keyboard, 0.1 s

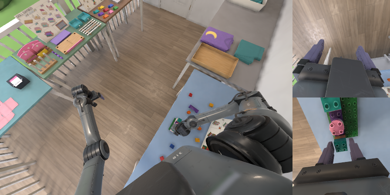R 244 882 10, 0 100 0, 84 0 -55, 44. L -397 751 226, 0 100 0, 85 0 53, 94. Base. Camera 1731, 0 95 32, 100 0 0

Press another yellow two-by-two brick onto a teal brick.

R> d1 r10 s1
